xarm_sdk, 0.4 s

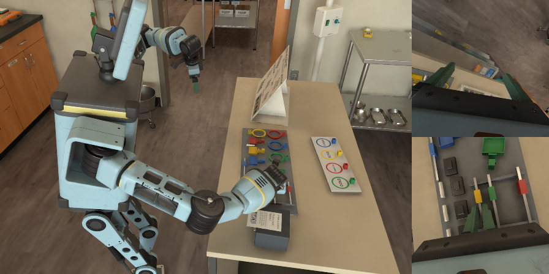R 573 -124 23, 9 48 -87, 98 -20 -1, 12. L 336 401 245, 8 22 -97, -6 97 21, 110. Base. Camera 255 -1007 992, 7 79 -60, 99 -10 -1
right.set_servo_cartesian([572.7, -124.5, 23.1, -179.5, -29.2, 78.0])
right.set_gripper_position(89)
left.set_servo_cartesian([336.5, 401.3, 245.4, 167.5, 5.2, -177.7])
left.set_gripper_position(850)
base.move(0.0, 0.0, 0.0)

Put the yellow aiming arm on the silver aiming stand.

right.set_servo_cartesian([572.4, -124.3, 20.5, -179.3, -28.9, 77.8])
right.set_gripper_position(0)
left.set_servo_cartesian([336.4, 401.3, 245.5, 167.5, 5.2, -177.7])
